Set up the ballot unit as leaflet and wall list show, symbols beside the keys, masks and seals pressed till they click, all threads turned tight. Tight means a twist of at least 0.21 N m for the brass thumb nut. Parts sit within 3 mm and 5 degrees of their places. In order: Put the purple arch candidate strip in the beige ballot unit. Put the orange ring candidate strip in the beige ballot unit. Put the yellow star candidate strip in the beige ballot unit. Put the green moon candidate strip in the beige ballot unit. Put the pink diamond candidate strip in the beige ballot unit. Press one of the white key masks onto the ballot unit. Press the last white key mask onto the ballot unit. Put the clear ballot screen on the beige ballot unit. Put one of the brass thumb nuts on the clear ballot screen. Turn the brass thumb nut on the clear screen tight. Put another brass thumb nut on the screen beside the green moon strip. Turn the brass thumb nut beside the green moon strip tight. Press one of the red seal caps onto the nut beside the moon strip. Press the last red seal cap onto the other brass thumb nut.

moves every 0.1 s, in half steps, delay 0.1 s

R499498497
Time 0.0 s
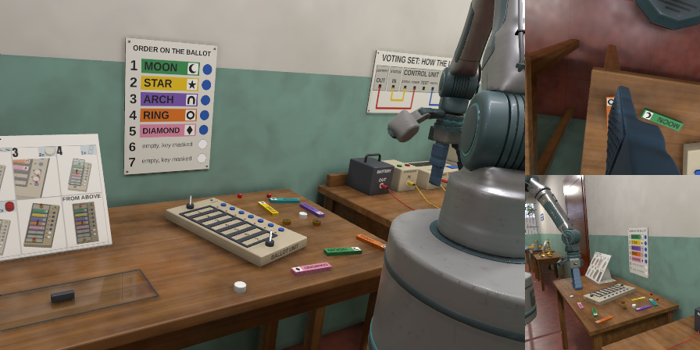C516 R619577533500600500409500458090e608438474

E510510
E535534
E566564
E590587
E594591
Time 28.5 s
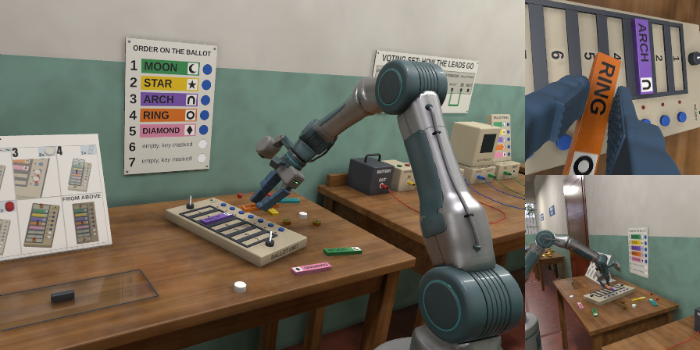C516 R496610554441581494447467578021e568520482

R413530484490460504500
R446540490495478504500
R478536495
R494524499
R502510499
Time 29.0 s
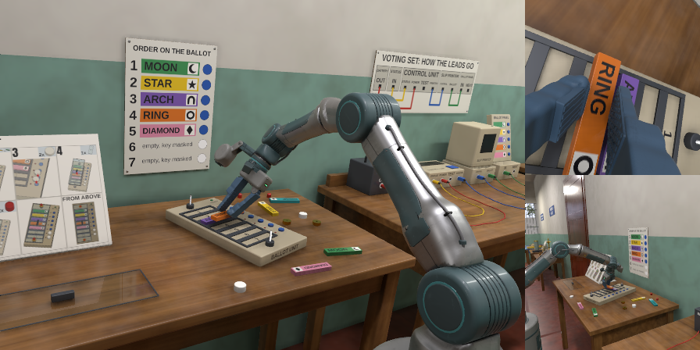C516 R480618552444579475429470564021e559533490

hold
R502498499
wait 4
R504496500
hold
hold
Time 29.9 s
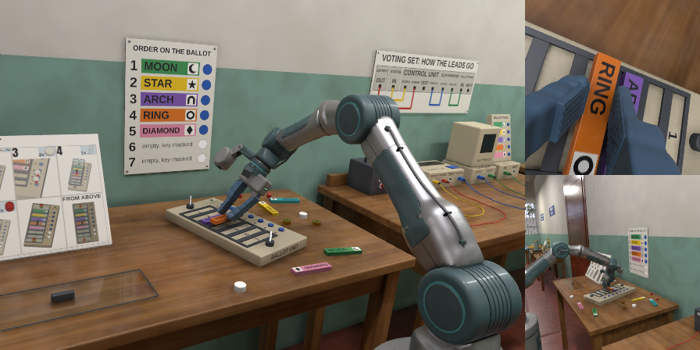C516 R480619552444579475429470564021e559533490

hold
R502502499498500497500
R502506499498500492500
R500512500497500488500
R500514500496500486500
R502514499496500491500
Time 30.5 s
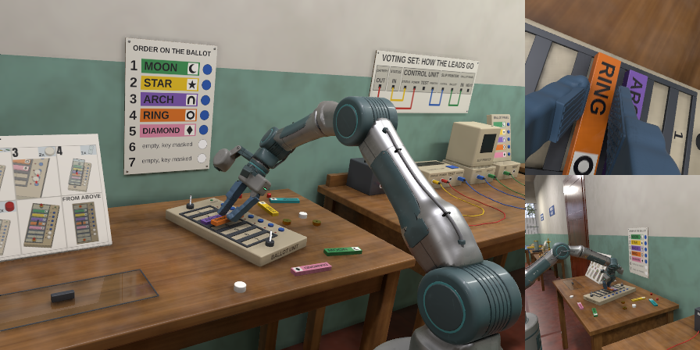C516 R480621552449582473428476565021e557536492

R501510497
R498504497
R495500496501500502500
R498500497502500506500
R502500499503500512500
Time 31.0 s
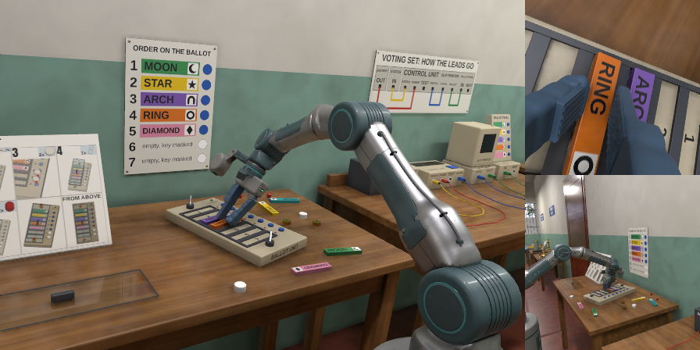C516 R480624552451583472427479565021e556537492

R503500498502500511500
R503500498502500506500
hold
hold
hold
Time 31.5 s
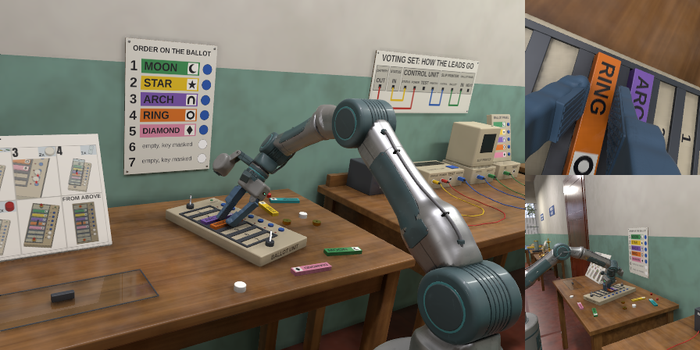C516 R480624552446580474429473565021e558535492

R502498499
R502498499502500499510
R502498499502500499508
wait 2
R504502495
R502500496
R502494496
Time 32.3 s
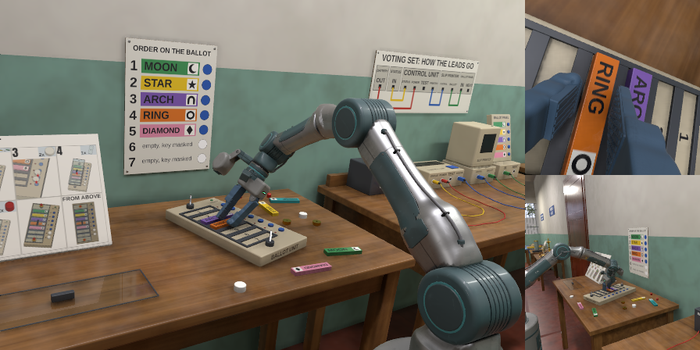C516 R480623552446580474429473565028e558535492

R503486498
R504474500501502502508
R511448507511512503500
R524428516522526501500
R543424529533544500500
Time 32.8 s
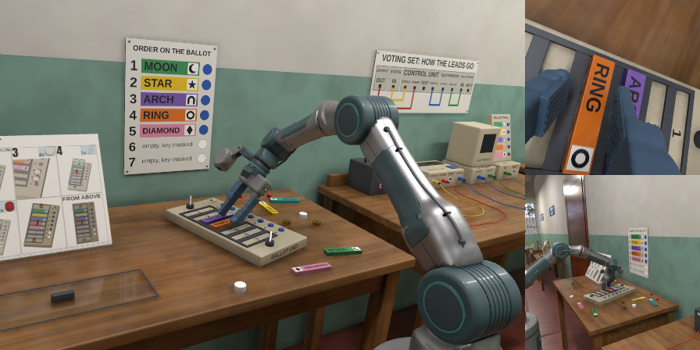C516 R481619553445580477431471566037e560532489

R564440543536558499500
R589454556534566501500
R608462565528568500500
R622470569516566503500
R625478568505560506500
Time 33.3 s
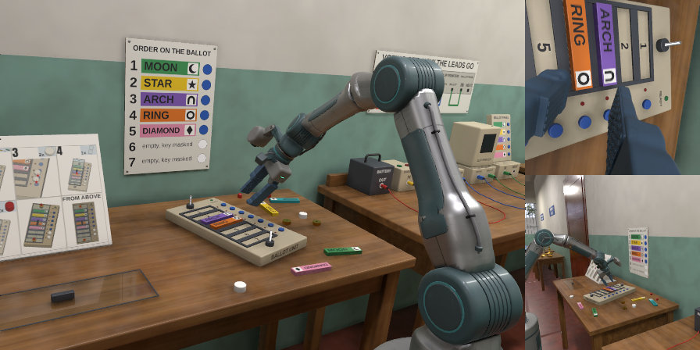C516 R498605564446580526467451581037e572511471

R628488567493552510500
R625494564480544511500
R618496559469532513500
R605498551464522514500
R581500538474512510500
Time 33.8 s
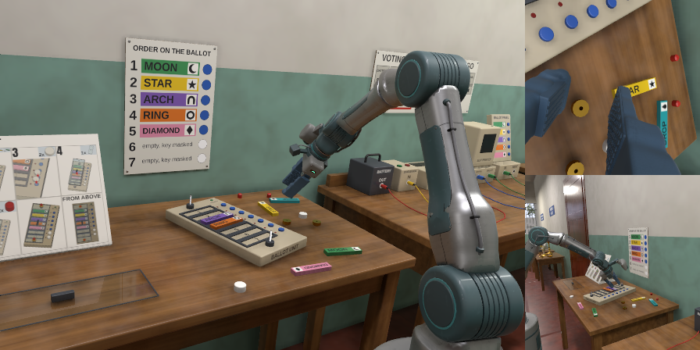C516 R532601582453580538510462592037e585511475

R556500525488506505500
R528498511
hold
hold
hold
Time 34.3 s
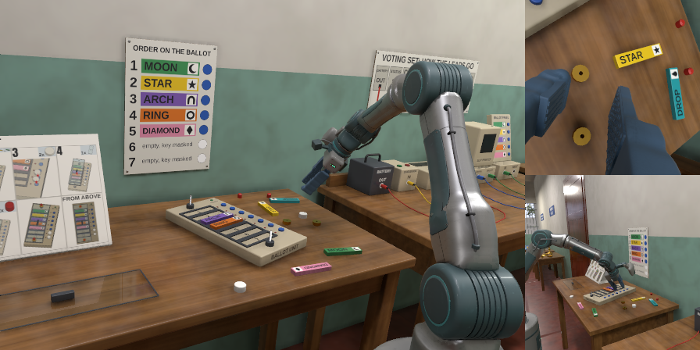C516 R542602587451581532515471595037e588513479

hold
hold
R496496496
hold
hold
hold
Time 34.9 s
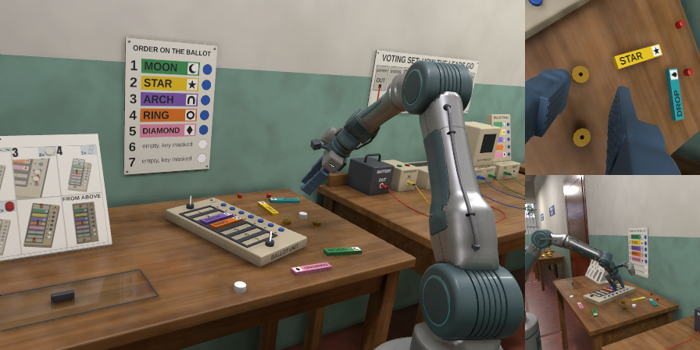C516 R541602587451581532515471595037e588513479

hold
B502505500
B506514500
B511525500
B515535500
B519544500
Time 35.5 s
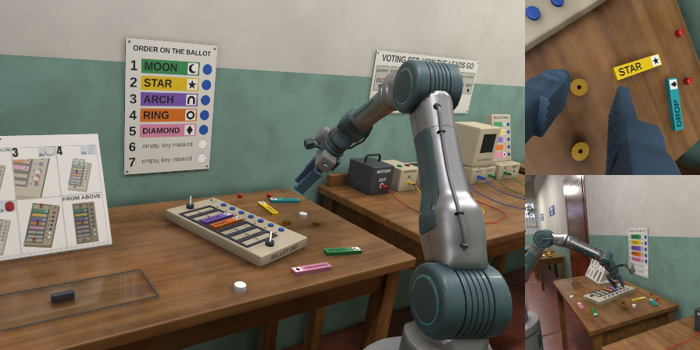C516 R534602587451581532515471595037e582513479

B523552499
B526559499
R500498498 B527563500
B528566500
B529567500
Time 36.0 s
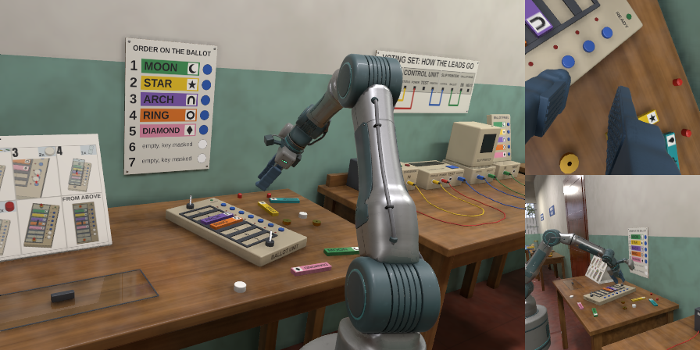C516 R504602586451581532515471595037e554513478

B529566499
B527563500
R500496498500502500500 B525559500
R502496496 B523552500
B520544500
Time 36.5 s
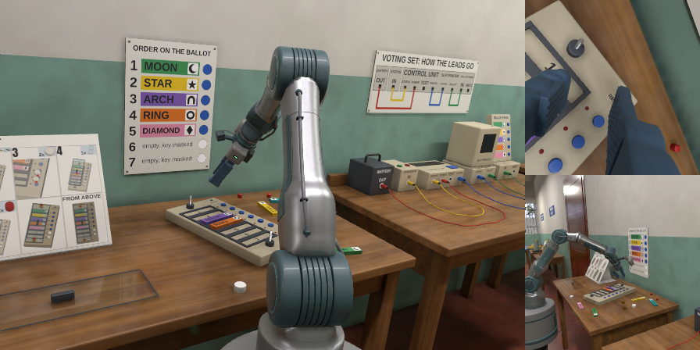C516 R469602585452581533516471594037e519513477

B515535500
B511526500
B506515500
R502498500
hold
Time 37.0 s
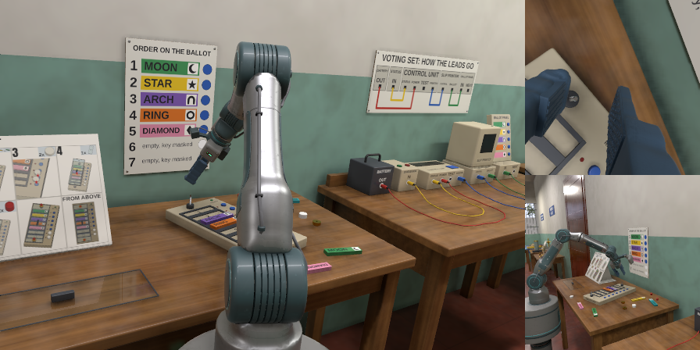C516 R454602585452581533516471594037e501513476

hold
hold
hold
hold
R520498508502504500500
R544500523504512500500
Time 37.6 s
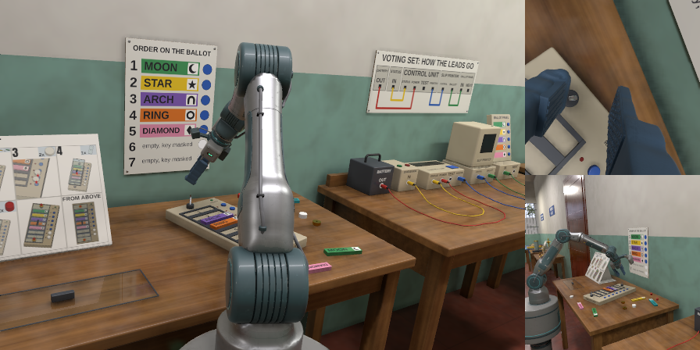C516 R455602585452581533516471594037e501513477

R580502543508532500500
R603502554512548500500
R619504562514556501500
R621508564512558502500
R622516565510556506500
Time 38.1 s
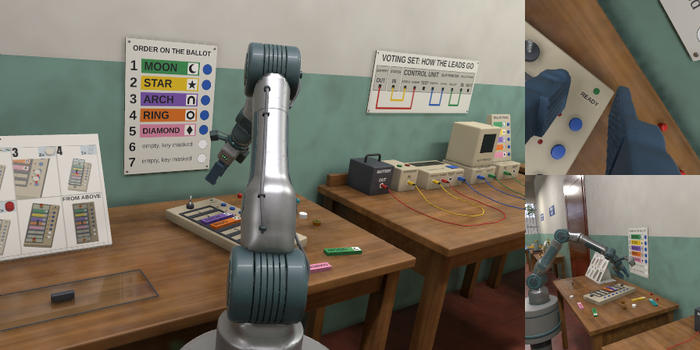C516 R478603598466577553546464581037e507513477

R621520565509552508500
R621530561505550511500
R615542556502546512500
R601558551497540514500
R581572540491532515500
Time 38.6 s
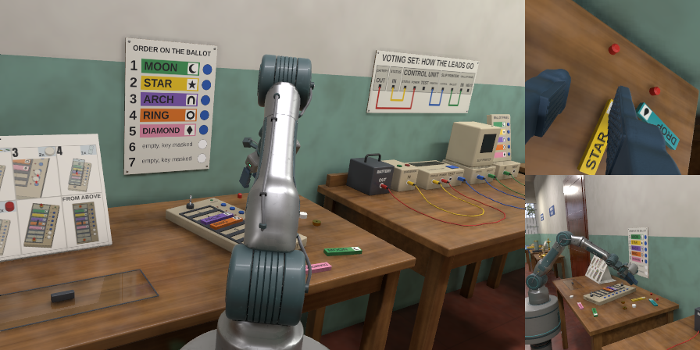C516 R507611614484573566578468553037e515521487

R550572524491520511500
R526560510493510505500
R507538501
R502522497
hold
